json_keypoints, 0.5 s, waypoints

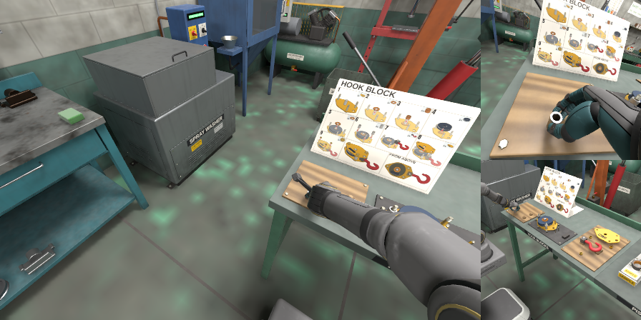R 474 221 27, 22 41 -89, 88 -47 0, 15, tips 13 25 104, 20 53 105, 5 52 105. Base. Camera 9 203 571, 61 38 -69, 53 -85 0
{"arm": {"points": [448.2, 171.9, 133.6, 458.8, 228.9, 27.1, 489.7, 212.7, 27.2], "thumb": [13.1, 25.3, 104.0], "index": [19.8, 53.2, 105.2], "middle": [4.9, 52.4, 104.8]}, "base": [0.0, 0.0, 0.000]}

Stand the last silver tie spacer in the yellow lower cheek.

{"arm": {"points": [457.8, 158.1, 185.8, 471.7, 212.5, 79.3, 490.2, 204.0, 79.3], "thumb": [14.0, 34.6, 101.5], "index": [19.1, 48.8, 104.1], "middle": [4.7, 47.8, 103.0]}, "base": [0.0, 0.1, 0.000]}
